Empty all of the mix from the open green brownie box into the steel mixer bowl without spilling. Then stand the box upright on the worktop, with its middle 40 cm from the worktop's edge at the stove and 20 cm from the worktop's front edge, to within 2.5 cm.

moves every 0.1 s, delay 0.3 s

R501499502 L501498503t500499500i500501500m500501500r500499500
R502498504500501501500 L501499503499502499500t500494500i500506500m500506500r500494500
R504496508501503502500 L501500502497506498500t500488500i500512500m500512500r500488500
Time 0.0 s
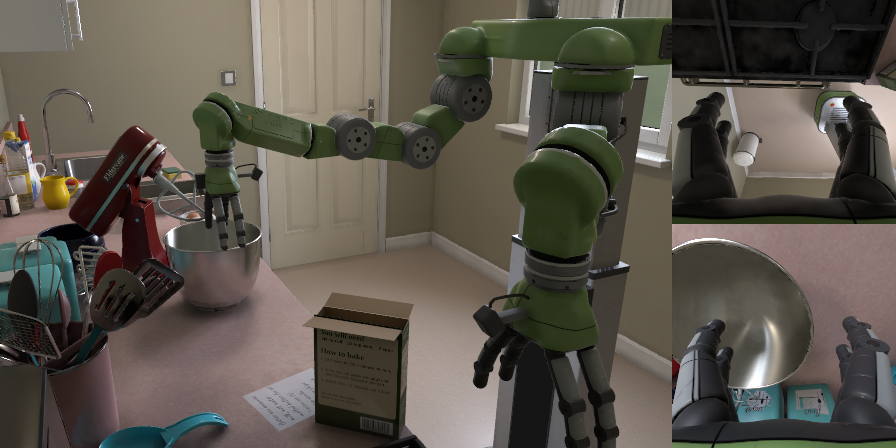C519 R438607554500600500541500409126t518426647i518574647m482574647r482426647e508560586 L554597384500600500459500591126t518574647i518426647m482426647r482574647e584559452

R506492516502506503500 L501501502495512496500t500489500i500511500m500511500r500489500
R507489525502510503500 L500501501492518492500t500491500i500511500m500511500r500489500
R508489534503514502500 L499503502489525489500t500494500i500504500m500504500r500496500
R508490542503517501500 L499504502487529486500t500495500i500504500m500504500r500496500
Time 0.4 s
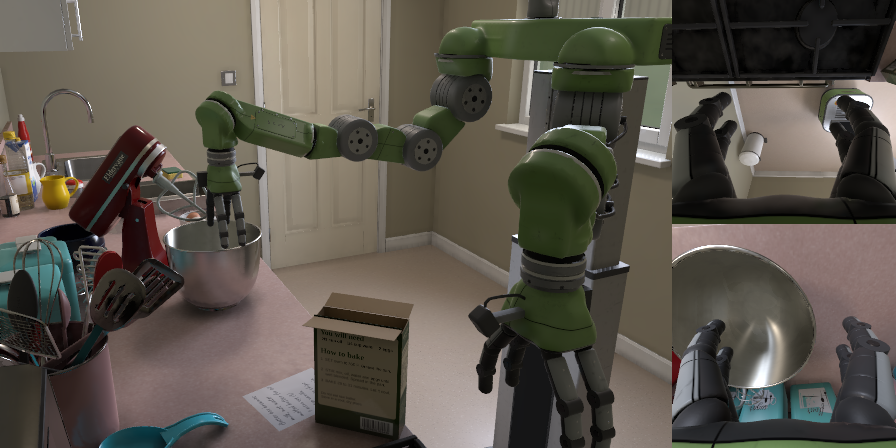C519 R439605557497600502537503407126t518426647i518574647m482574647r482426647e510561587 L554597383503600496468505595109t518563647i518437647m482437647r482563647e583560453

R509494548503516499500 L499504502487531484500t500496500i500504500m500504500r500496500
R510498553503513497500 L499503502487531483500t500497501i500515501m500515501r500485501
R513501554502506496500 L500504502487530482500t500502500i500501500m500501500r500499500
R518503552501497496500 L500505502488530481500t500501500i500502500m500502500r500498500
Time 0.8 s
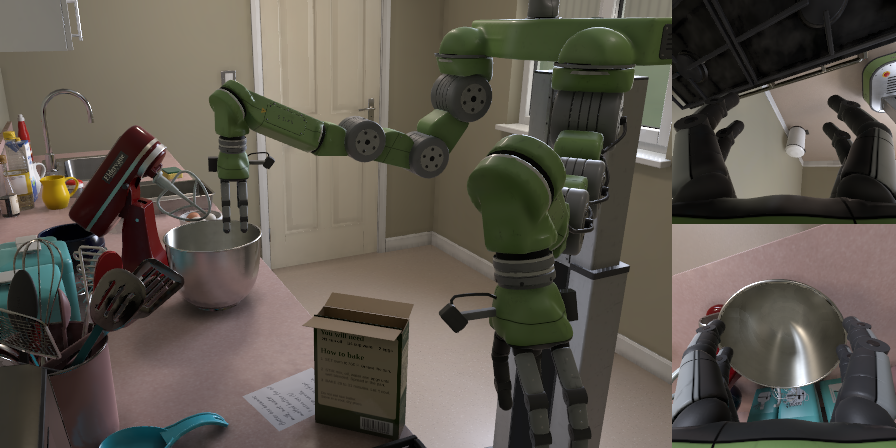C519 R442601571495600506517506402126t518426647i518574647m482574647r482426647e514562592 L554599382515596477505522597097t518556647i518443647m482443647r482557647e580567458

R520503544501492497500 L501504503489530481500t500499499i500496499m500496499r500505499
R519501534501490498500 L501504504489530480500i500498499m500498499
R515500523500491499500 L501505503488529479500
R510500514500493499500 L499505503488528479500r500501500
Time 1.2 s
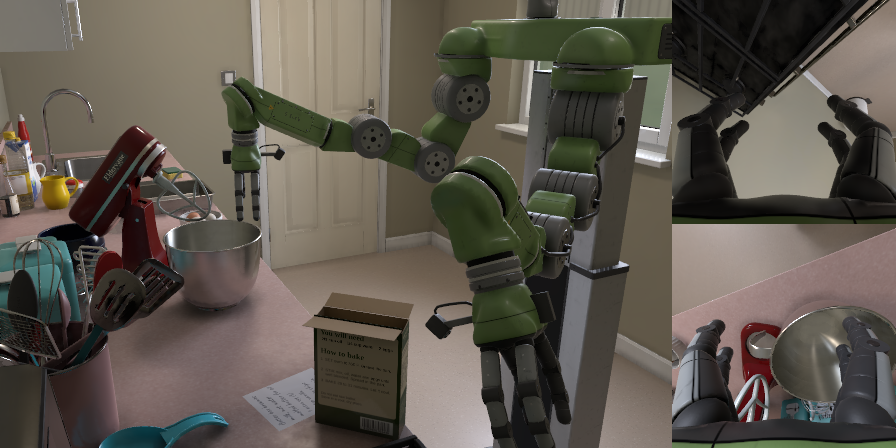C519 R449602595500600508515508401126t518426647i518574647m482574647r482426647e521563605 L553601382523583449560529574091t518555647i518448647m482448647r482552647e578585471

R505500507 L499505503488527478500
L499505504487527477500
R501500501 L499505504486526476500
L499504505485525476500
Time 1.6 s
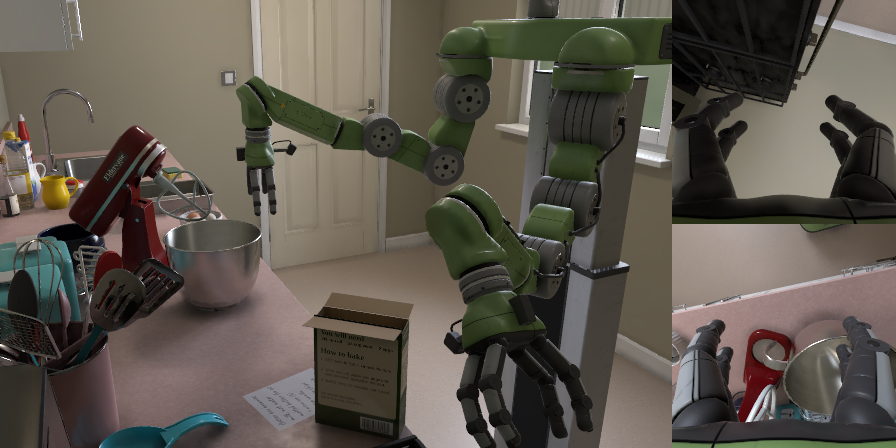C519 R453602602500600508525507404126t518426647i518574647m482574647r482426647e526563608 L553602383521567429589517542091t518554647i518446646m482446646r482554647e581595480

L500504506484523476500
L500505506482522476500
L499505506481522476500
L499506507480521476500
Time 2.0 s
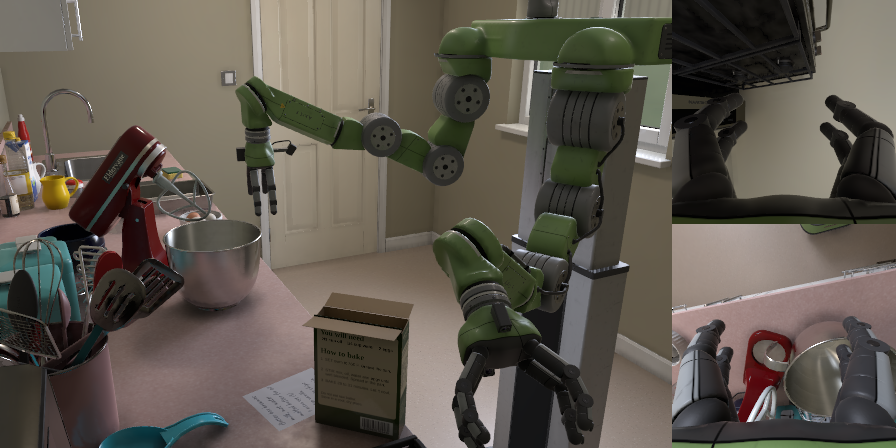C519 R453602602500600508525508404126t518426647i518574647m482574647r482426647e526563608 L552604384508542409598481500091t518554647i518446646m482446646r482554647e591610495

L500507509478520476500
L500507510477519477500
L500507512476518477500
L501508514475518478500
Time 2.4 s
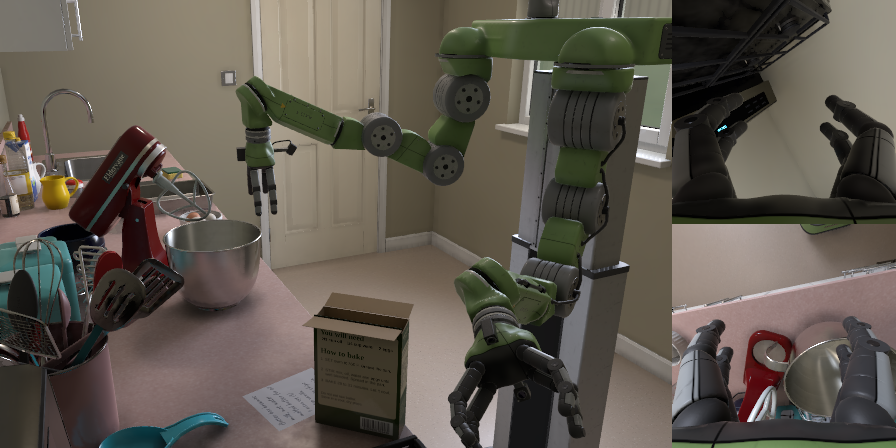C519 R453602602500600508525508404126t518426647i518574647m482574647r482426647e526563608 L551606387488514402581444482091t518554647i518446646m482446646r482554647e602618508

L501509516475518478500
L500510518475518478500
L500510520475518478500
L500508521475518478500
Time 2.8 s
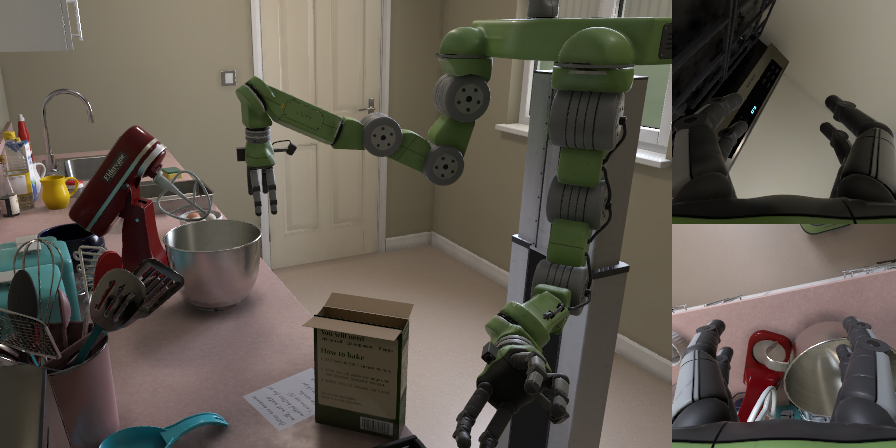C519 R453602602500600508525508404126t518426647i518574647m482574647r482426647e526563608 L549608393463488408552415490091t518554647i518446646m482446646r482554647e611623517

L500508522474518478500
L501509523474518479500
L502508523474517479500
L503509523474517479500
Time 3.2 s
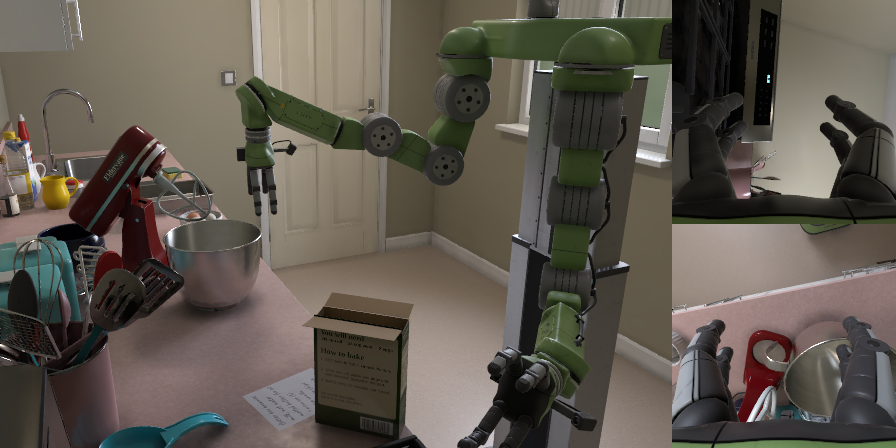C519 R453602602500600508525508404126t518426647i518574647m482574647r482426647e526563608 L547612403434475429520403515091t518554647i518446646m482446646r482554647e614625521

L503509522473517480500
L504509523472517482500
L504509523470517483500
L504509523470518484500
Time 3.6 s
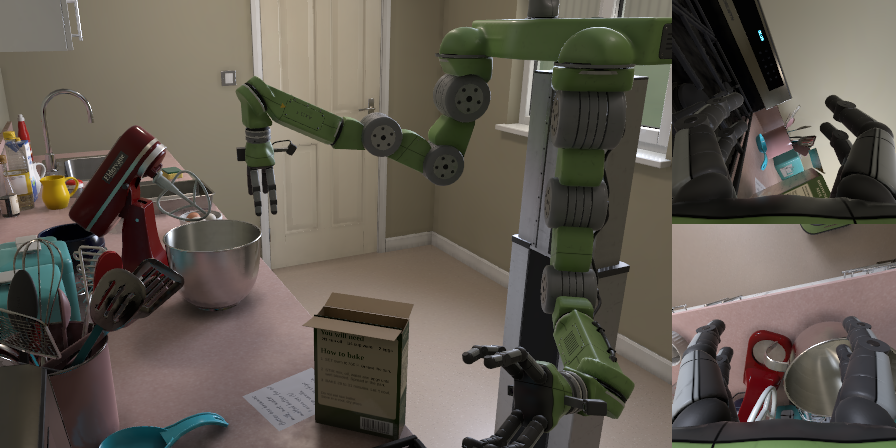C519 R453602602500600508525508404126t518426647i518574647m482574647r482426647e526563608 L547616415412478458499413550091t518554647i518446646m482446646r482554647e614625517

L504509524470518486500
L504510524469519489500
L502511525469520491500
L501511525470520493500
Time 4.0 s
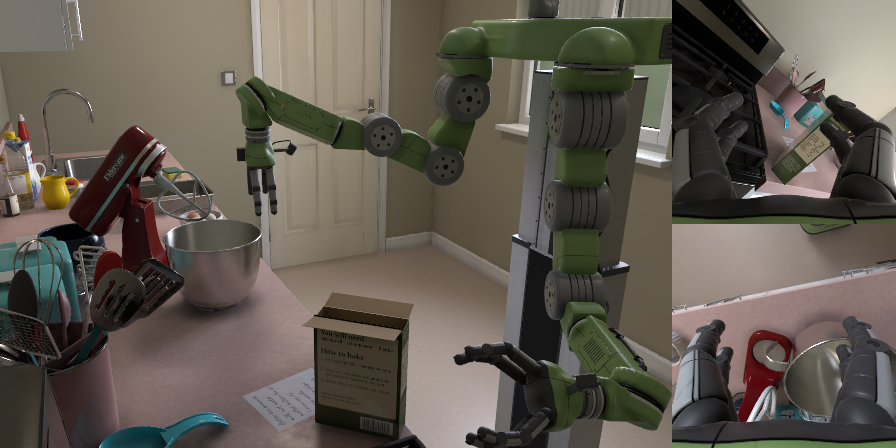C519 R453602602500600508525508404126t518426647i518574647m482574647r482426647e526563608 L548621427401489490498444583091t518554647i518446646m482446646r482554647e615624510

R501500501500499500500 L500510523474519495500
L500509519478516497500
L500507514484512498500
R501499501 L500504509490508499500
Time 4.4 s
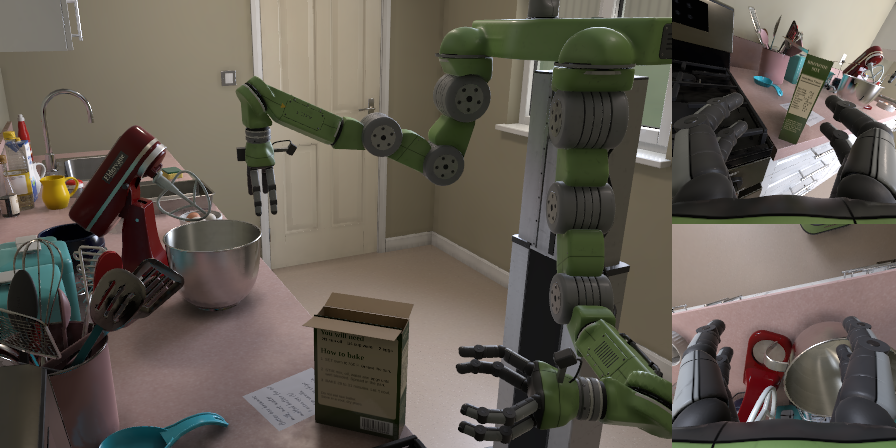C519 R453602602500600508526508404126t518426647i518574647m482574647r482426647e526563608 L548627438402502520520484597091t518554647i518446646m482446646r482554647e614622503

L501501505495505500500
L501499502498502500500
hold
hold
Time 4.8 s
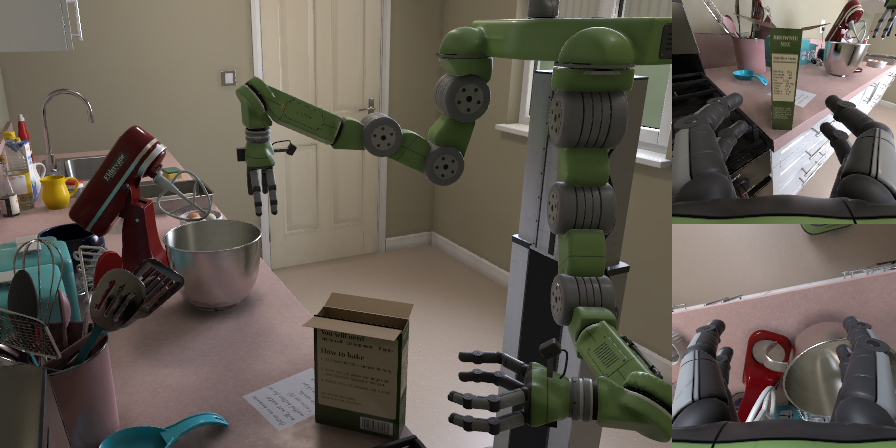C519 R453602602500600508526508404126t518426647i518574647m482574647r482426647e526563608 L548630443406508532532500595091t518554647i518446646m482446646r482554647e614621500

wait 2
L501499501
R502499502
L502498502
hold
L501499501
hold
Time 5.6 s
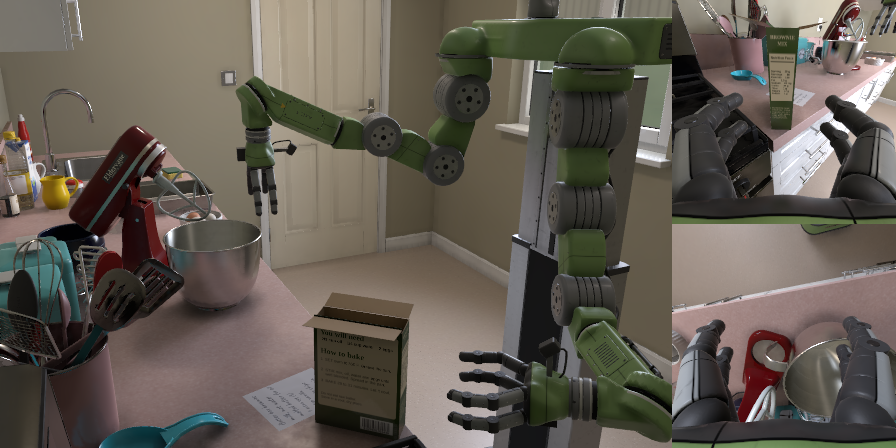C519 R453602602500600508526508404126t518426647i518574647m482574647r482426647e526563608 L548629443406509532532500595091t518554647i518446646m482446646r482554647e614621500

L499500501t500496500i500504500m500504500r500497500
L493501502t500491500i500510500m500510500r500491500
L484503504t500488500i500513500m500513500r500488500
L472505508i500513500m500513500r500488500
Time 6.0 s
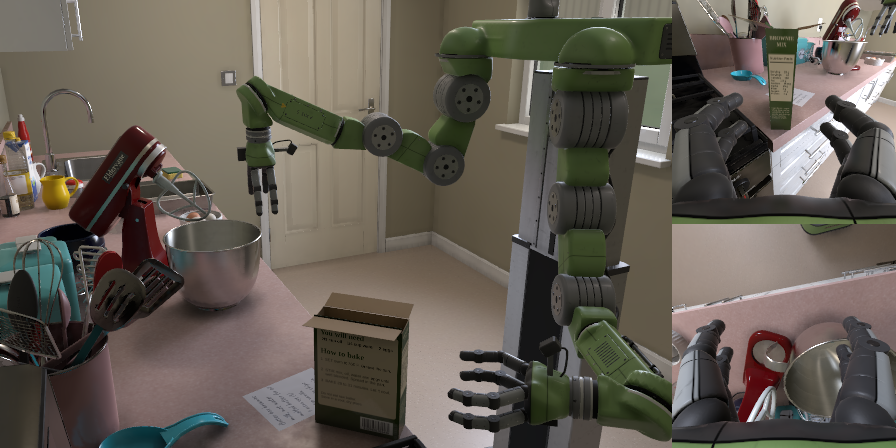C519 R453602602500600508526508404126t518426647i518574647m482574647r482426647e526563609 L548629443406509532532500595091t518554647i518446646m482446646r482554647e614621500

L461506511t500495500i500505500m500505500r500489500
L457506513t500497500i500505500m500505500r500495500
L458505514t500496500r500496500
L462503514t500499500i500501500m500501500r500499500
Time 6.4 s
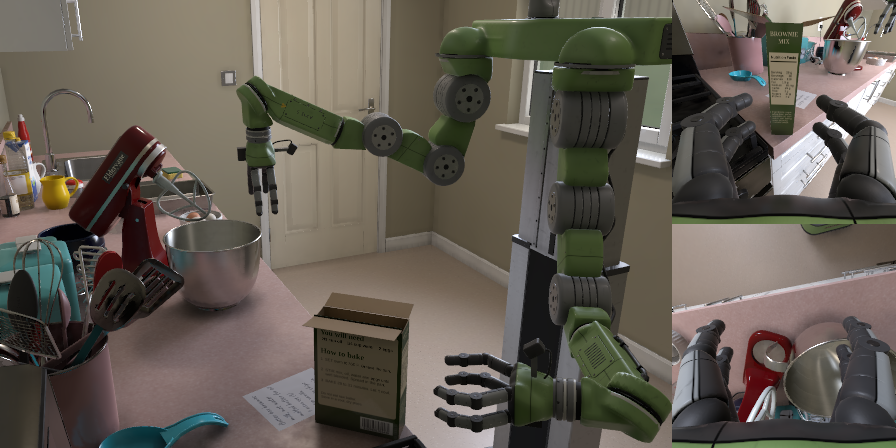C519 R453602602500600508526508404126t518426647i518574647m482574647r482426647e526563609 L539631445406509532533500595065t518542647i518460646m482460646r482542647e611622501

L468501512t500496500i500506500m500506500r500493499
L474499510t500498500i500501500m500501500r500499500
L479499508t500496499i500506499m500506499r500494499
L486499506t500499500i500499500m500499500r500502500
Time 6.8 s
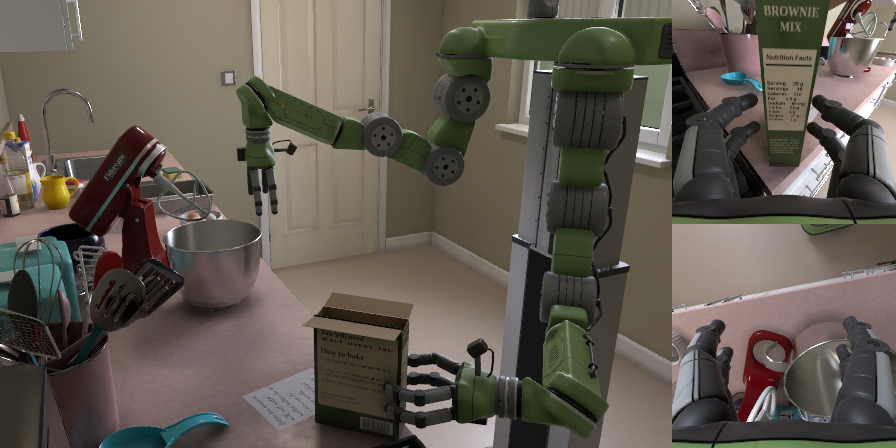C519 R453602602500600508526508404126t518426647i518574647m482574647r482426647e526563609 L521633451406509533533500594060t518538647i518463646m482463646r482537647e607622502

L492499504
L497499502
Lt500501500
hold
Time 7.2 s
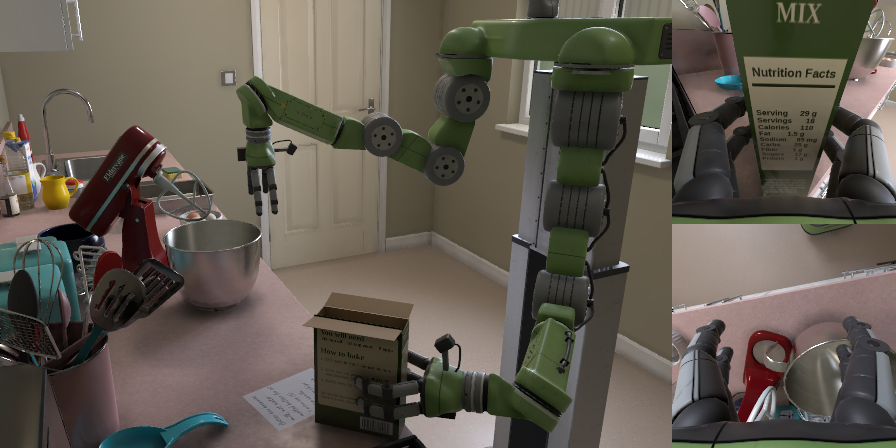C519 R453602602500600508526508404126t518426647i518574647m482574647r482426647e526563609 L512633453406509532532500595053t518535646i518466646m482466646r482534646e605621503

Lt500497500i500503500m500503500r500497500
Lt500495500i500505500m500505500r500495500
hold
Lt500495500i500505500m500505500r500495500
Lt500499500i500505500m500505500r500501500
Lt500501500i500505500m500505500r500501500
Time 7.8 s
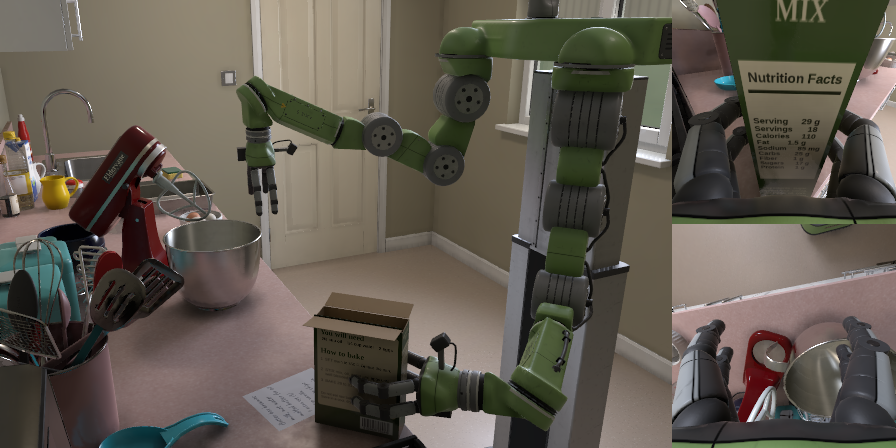C519 R453602602500600508526508404126t518426647i518574647m482574647r482426647e526563609 L512633454406509532532500595049t518533647i518468646m482468646r482533646e605622503

Li500499500m500505500
Lt500495499i500503499m500503499r500494499
Lt500490498i500510497m500508498r500487498
Lt500486497i500517496m500515496r500482496
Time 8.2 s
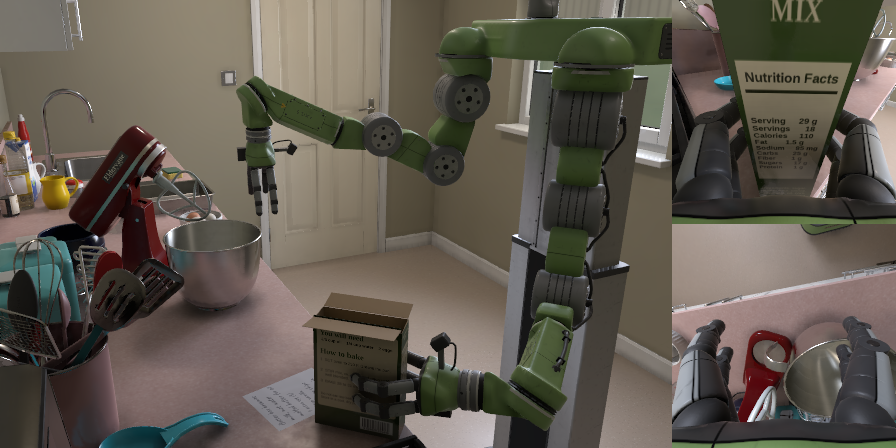C519 R453602602500600508526508404126t518426647i518574647m482574647r482426647e526563609 L512633454406509532532500595044t518532647i518472647m482472647r482533646e605622503

Lt500487497i500517496m500517495r500482496
Li500517495
Lt500487497i500517495m500517495
hold
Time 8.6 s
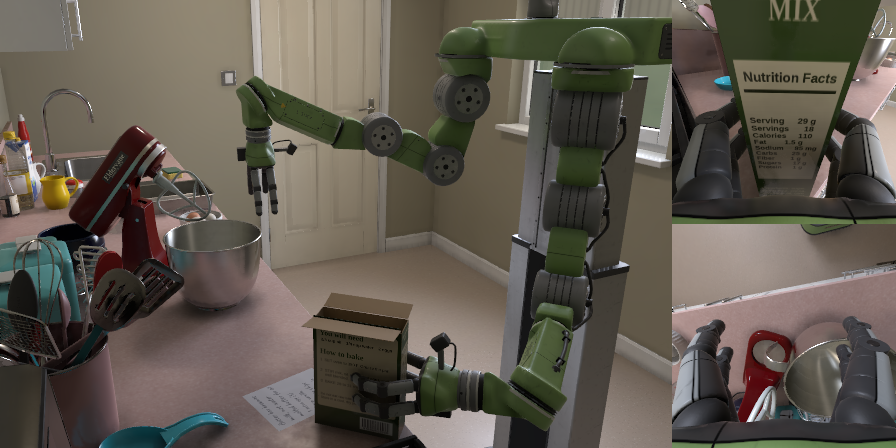C519 R453602602500600508526508404126t518426647i518574647m482574647r482426647e526563609 L512633454406509532532500595040t518529646i518473646m482473646r482530646e605622503

hold
hold
L501496500
L500492501
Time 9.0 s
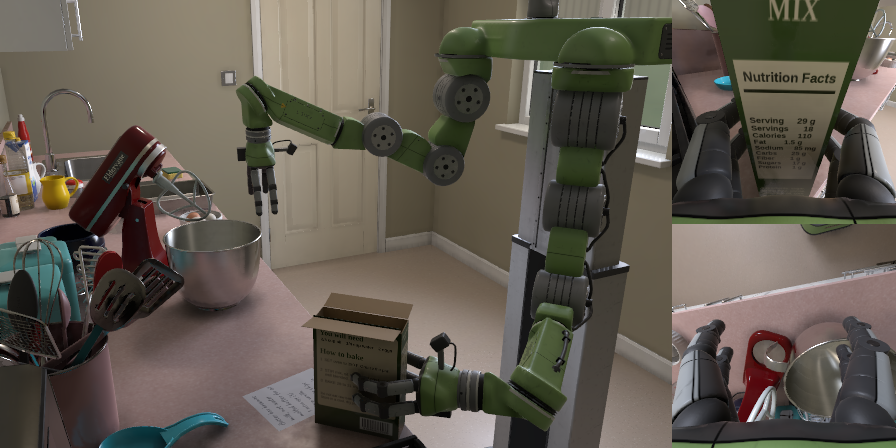C519 R453602602500600508526508404126t518426647i518574647m482574647r482426647e526563609 L512633454406509532532500595040t518529646i518473646m482473646r482529646e605622503

L496481506498500501500
L490472514496501501500
L481472526493502501500
L472474535491503501500
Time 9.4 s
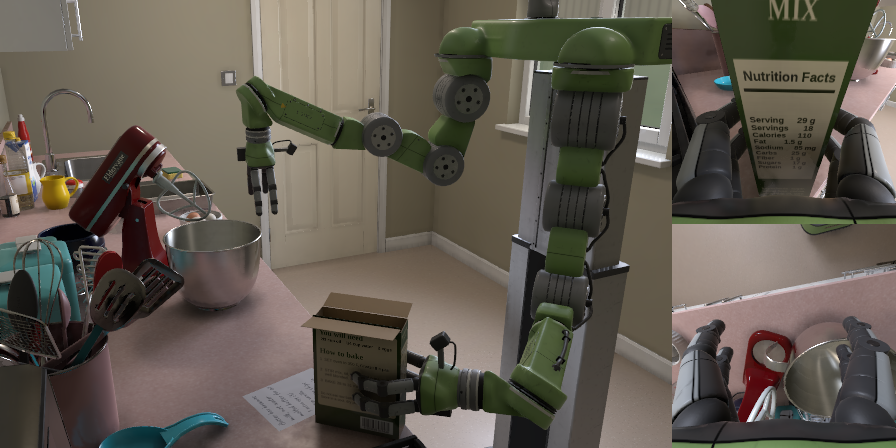C519 R453602602500600508526508404126t518426647i518574647m482574647r482426647e526563609 L511632454406509532532500595040t518529646i518473646m482473646r482529646e605622503

L467478540490504500500
L466481540489505500500
L466483539489505500500
L465483538489505500500
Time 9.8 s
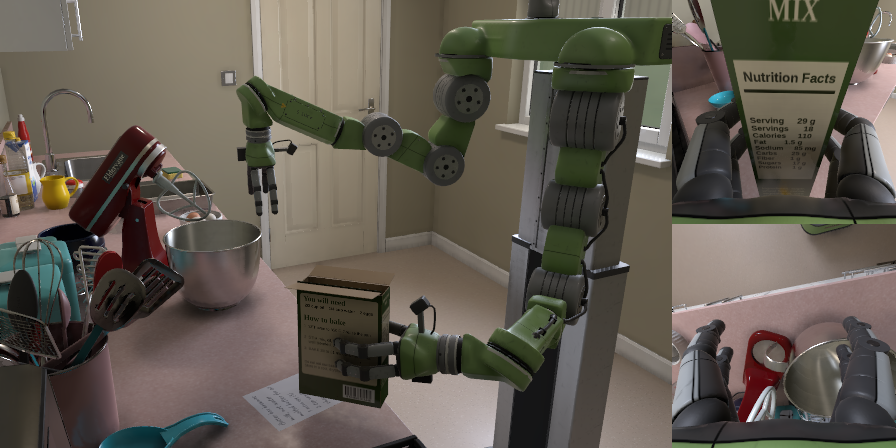C519 R453602602500600508526508404126t518426647i518574647m482574647r482426647e526563609 L501621466407512534535511593040t518529646i518473646m482473646r482529646e603622508

L464483537488505500500
L463484537488505500500
L462484537488505500500
L462484536487506500500
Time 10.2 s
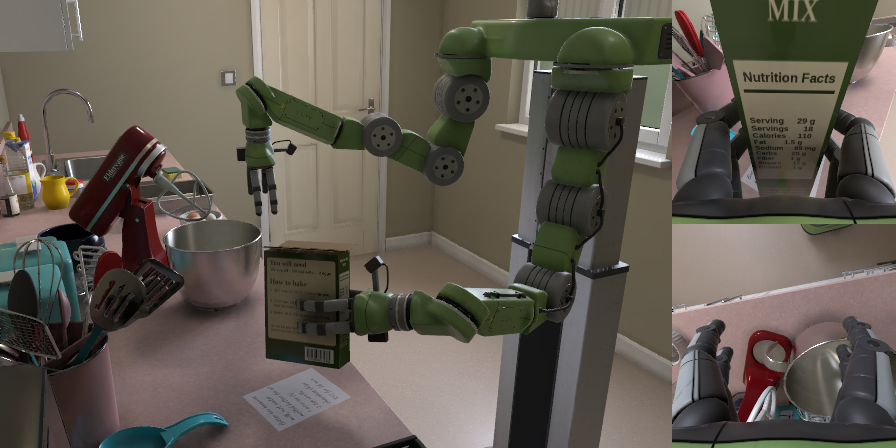C519 R453602602500600508526508404126t518426647i518574647m482574647r482426647e526563609 L485614482410519538542525587040t518529646i518473646m482473646r482529646e596620509

L461484534486507500500
L460483533486507501500
L459483533486507501500
L458484532485507501500
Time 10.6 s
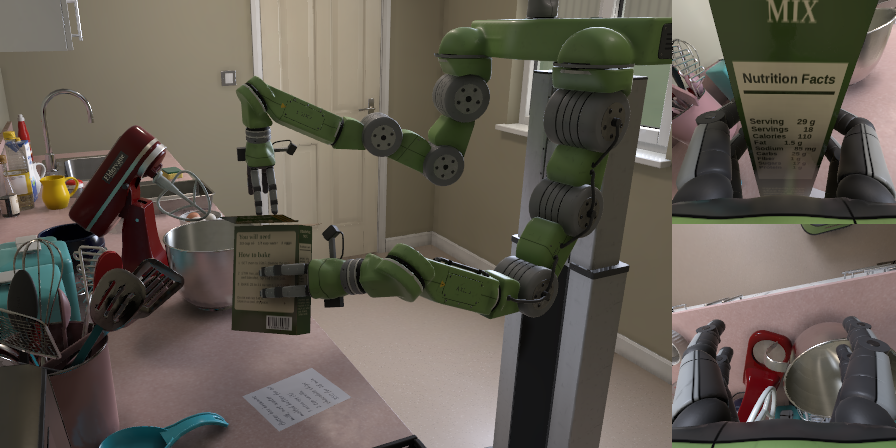C519 R453602602500600508526508404126t518426647i518574647m482574647r482426647e526563609 L468609498413527542550540577040t518529646i518473646m482473646r482530646e584616509

L458484530484507502500
L458485529484508502500
L458485527484509503500
L460486525483509504500
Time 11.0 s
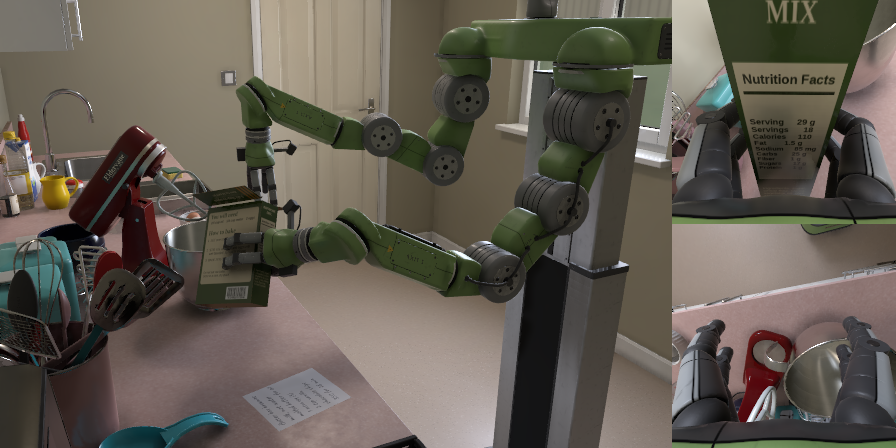C519 R453602602500600508526508404126t518426647i518574647m482574647r482426647e526563609 L449603512418536544557555561040t518529646i518473646m482474646r482530646e567606509

L464488522483508504500
L467489519483508504500
L472490516483509505500
L478491512484509506500
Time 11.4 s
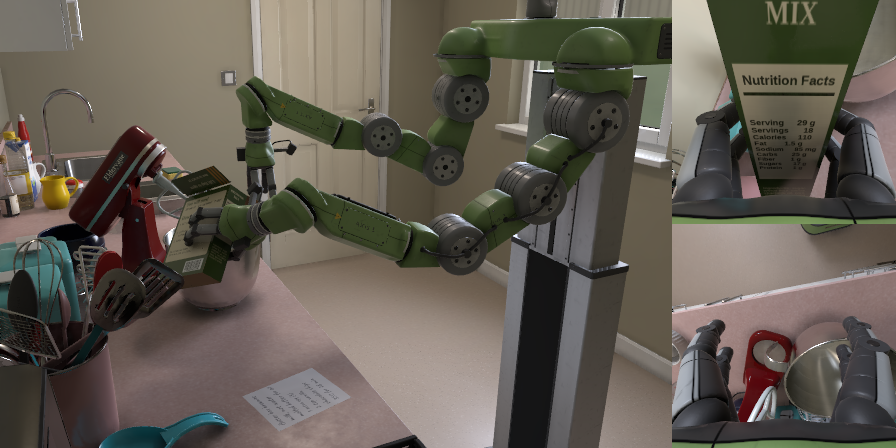C519 R453602602500600508526508404126t518426647i518574647m482574647r482426647e526563609 L431598524422543546561570538040t518529646i518473646m482474646r482530646e551592512

L485493508487507505500
L491494503489505504500
L496495501492504504500
L500495500495502503500
